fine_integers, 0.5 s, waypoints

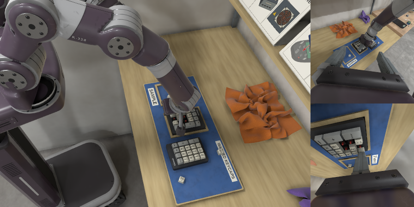R 449 -259 907, 13 45 -88, -97 26 -1, 0. L 367 -109 1161, 41 -74 -53, -87 -49 1, 94. Base. Camera 126 -725 1678, 29 54 -79, 88 -47 0
44888,-25882,90718,-16596,21588,4009,0,36743,-10893,116140,20630,-12021,11328,9400,0,0,0

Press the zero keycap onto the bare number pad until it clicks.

46551,-24398,92520,-15462,22381,3829,2400,36916,-11016,116079,20643,-12029,11318,9400,-7,3,0
